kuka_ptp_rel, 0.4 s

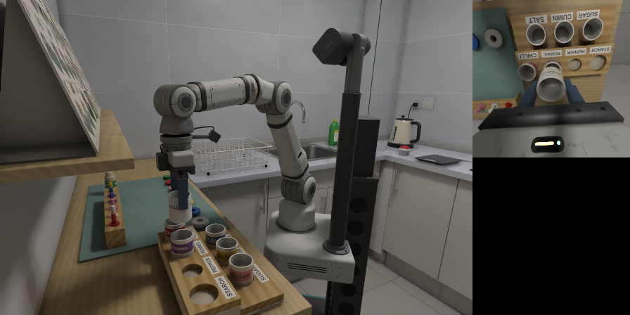R joints -61 24 72 0 84 23, 339 499 186, 0 0 -100, -62 79 0, 53. Torso joints 340. Base. Camera 84 1053 435, 20 -95 -24, -98 -21 0

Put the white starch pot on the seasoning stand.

PTP_REL {A1 -8.11, A2 7.63, A3 -11.66, A4 -0.02, A5 4.04, A6 8.11}
GRIP(43.4)
